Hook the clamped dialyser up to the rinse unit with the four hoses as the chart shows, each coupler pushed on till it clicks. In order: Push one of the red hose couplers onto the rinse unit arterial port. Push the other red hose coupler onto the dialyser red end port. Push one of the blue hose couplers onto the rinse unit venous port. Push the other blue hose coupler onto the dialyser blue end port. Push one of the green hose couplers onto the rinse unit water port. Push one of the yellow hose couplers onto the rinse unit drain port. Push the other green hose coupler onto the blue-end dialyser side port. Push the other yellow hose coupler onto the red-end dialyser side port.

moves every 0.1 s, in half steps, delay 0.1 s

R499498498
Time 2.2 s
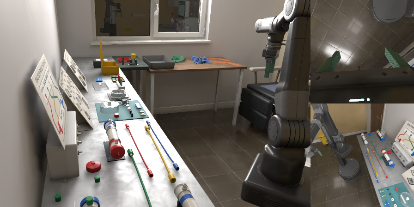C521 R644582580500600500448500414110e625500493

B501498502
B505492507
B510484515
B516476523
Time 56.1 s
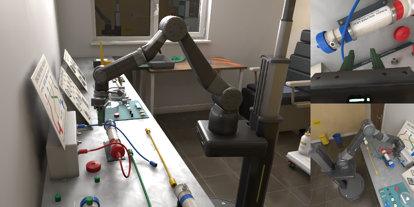C521 R443635533499599484497484401039e520525545

R581504459493530481500
R580502460493530479500
R578502460493530479500
R577502462495530480500
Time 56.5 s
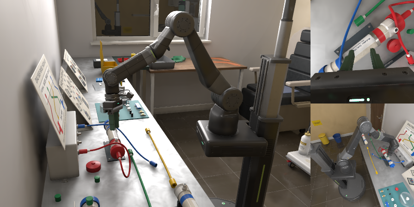C521 R459636524508597479472482406039e527520543

R579502462498528479500
R579502462498528477500
R577502462500530477500
R577502462500530479500
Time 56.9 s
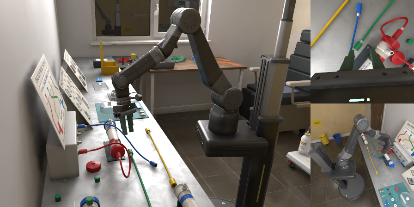C521 R476637516518595474450486415039e532517541

R575504463500528479500
R570510466502526478500
R559524469503520482500
R545538473501512490500
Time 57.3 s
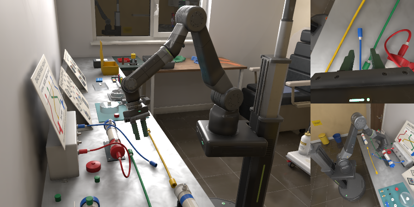C521 R491638508527592470431496427039e537515538

R528540483499506496500
R515532492
R507518498500500500500
hold
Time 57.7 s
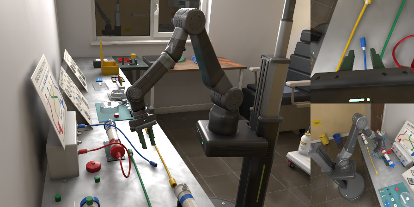C521 R498646504529590469427500432039e534517534

hold
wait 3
R503498503
hold
hold
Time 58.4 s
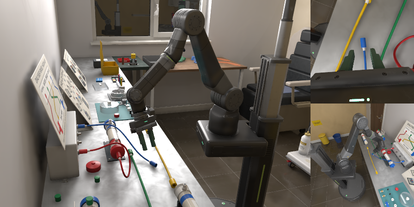C521 R498647503529590469427500431039e534518534

hold
R503512497497498497500
R507526491495496495500
R510542486491494493500
R513548483490494491500
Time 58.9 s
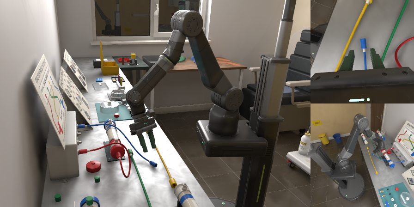C521 R499650503532589468428501431039e531520532

R511544484
R510536486
R513530489
R512524493
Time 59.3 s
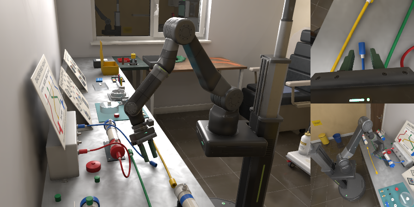C521 R501659499536586465430500429039e525526528

R507512496
hold
hold
R501500502500500500462
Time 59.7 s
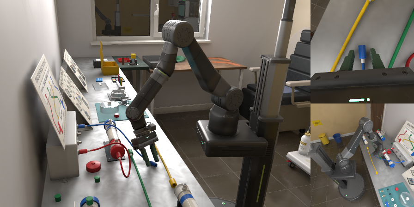C521 R502663498536586465430500429039e523528526

hold
hold
hold
hold
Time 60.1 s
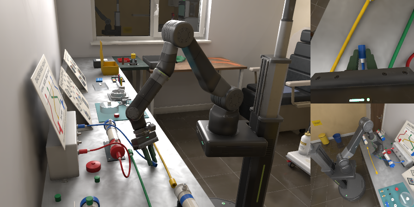C521 R502663498536586465430501429017e523529526

hold
R501496502
R496488505
R491478510
R485468516
R484462520
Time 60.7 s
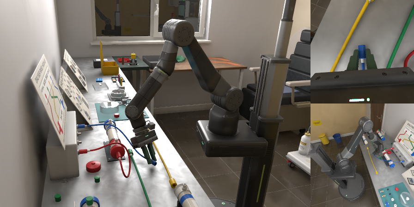C521 R501661499536586465430501429017e524527528

R489470518
R493482510
hold
R499496502
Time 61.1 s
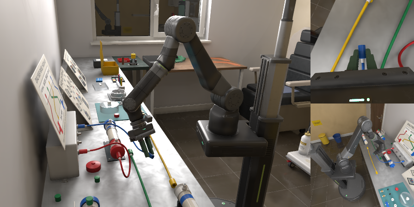C521 R498655502536586465430501429017e526524531

hold
hold
R498486508
R491470516500502500500
R484448527498506499500
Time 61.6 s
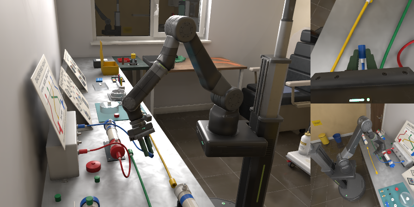C521 R498654502536586465430501429017e526524532

R477430535498506499500
R473414544500508500500
R470406548500508500500
R469402549500508500500
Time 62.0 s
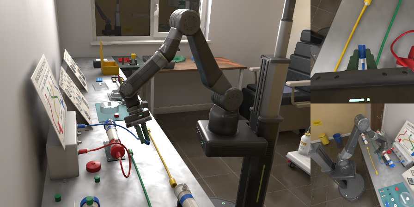C521 R493640509535586463427500432017e532517540

R467402551500508500500
R469402551500510500500
R469402549500510500500
R469402549500508500500
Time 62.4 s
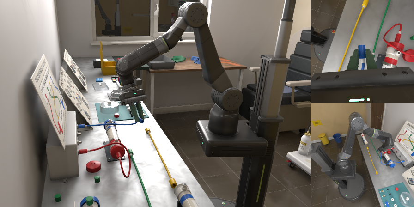C521 R486619520532586461422500437017e540510549

R467402549500508500500
R467402549500508500500
R467402549500510500500
R467404551500510500500
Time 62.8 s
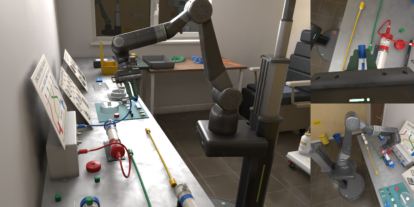C521 R478598530529586459418500442017e546507555

R466406553500510500500
R460418559500510500500
R452434567498512499500
R443474577498514499500
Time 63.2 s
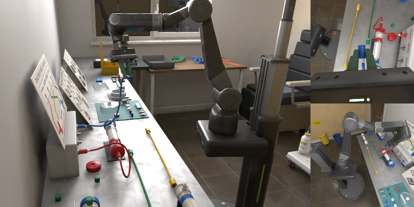C521 R470578542526586457414500449017e546507560

R440516580500514500500
R444556571500514500500
R451578561500512500500
R458590552502510501500
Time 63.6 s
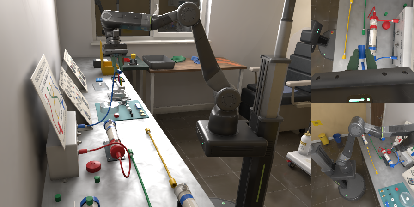C521 R459578556522586454410500457017e535512566

R459594549502510501500
R462596545500510500500
R462594545499510502500
R466594540501508502500
